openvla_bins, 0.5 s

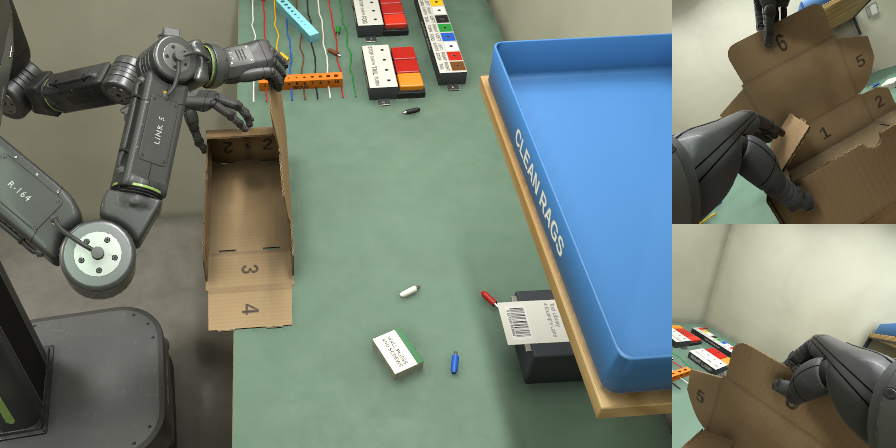R -105 -242 1210, 32 23 92, 86 -47 -19, 0, tips 13 34 103, 17 45 105, 3 41 102, -10 38 101, -23 42 92. L -203 -160 1377, 53 75 40, -84 41 34, 81, tips 13 9 103, 17 -82 106, 3 -89 105, -11 -90 102, -23 -87 86. Base. Camera 1835, 0 -69 -72

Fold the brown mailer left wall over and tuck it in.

128 128 128 128 128 128 0 128 128 128 128 128 128 128 127 127 128 128 128 128 128 128 132 146 130 154 112 141 211 128 128 128 128 128 128 128 128 128 128 128 128 128 128 128 128 128 128
